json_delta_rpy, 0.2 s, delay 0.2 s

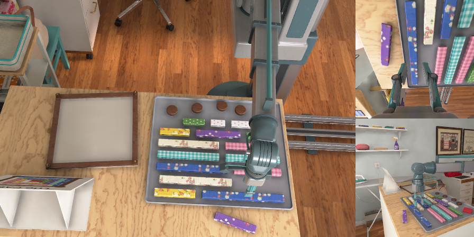R 130 783 92, -1 0 -100, -1 -100 0, 37. Camera 373 1256 1220, -1 -54 -84, -100 -3 3

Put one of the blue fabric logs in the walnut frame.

{"arm": {"position": {"x": 0.3, "y": 0.4, "z": -0.1}}}
